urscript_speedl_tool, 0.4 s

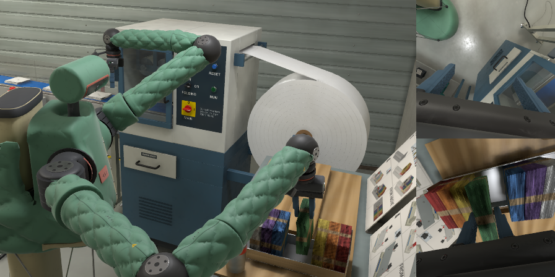R 303 657 1060, 17 98 10, -92 13 37, 31. L -426 553 2010, 0 100 0, -3 0 100, 110. Base. Camera 837, 2 38 92, 100 -4 0

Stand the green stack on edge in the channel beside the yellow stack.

speedl(in_tool([0.001, 0.004, 0.012, 0.00, 0.00, 0.00]), a=5) # right
rq_move(193) # right
speedl(in_tool([0.000, 0.001, 0.000, 0.00, 0.00, 0.00]), a=5) # left
rq_move(0) # left
set_base([0.000, 0.000, 0.000])
